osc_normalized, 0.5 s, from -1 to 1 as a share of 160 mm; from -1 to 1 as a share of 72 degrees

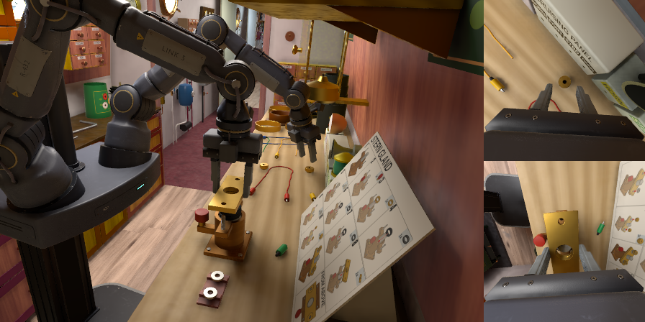R 524 -74 142, 0 -1 -100, 99 15 0, 54. L 605 404 64, 21 27 -94, 79 -61 0, 45. Base. Camera 750 -629 453, -32 87 -38, 93 36 4

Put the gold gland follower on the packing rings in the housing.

[-0.002, 0.000, -0.069, 0.000, 0.000, 0.000, 0.18, 0.000, 0.000, 0.000, 0.000, 0.000, 0.000, 0.18, 0.000, 0.000, 0.000]
